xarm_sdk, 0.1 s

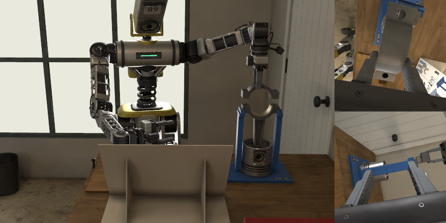R 476 41 190, -35 94 0, 0 0 100, 60. L 489 382 366, 0 0 -100, 99 -17 0, 42. Base. Camera 1928 -198 737, -94 15 -30, 15 99 0
right.set_servo_cartesian([475.6, 41.3, 190.5, 89.9, 0.3, -159.8])
right.set_gripper_position(463)
left.set_servo_cartesian([488.5, 382.0, 366.5, -180.0, 0.1, 80.1])
left.set_gripper_position(324)
base.move(0.0, 0.0, 0.0)

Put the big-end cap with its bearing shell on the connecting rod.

right.set_servo_cartesian([475.3, 40.8, 190.8, 89.8, 0.3, -159.8])
left.set_servo_cartesian([502.5, 379.0, 362.5, -179.5, -0.9, 80.1])
left.set_gripper_position(244)
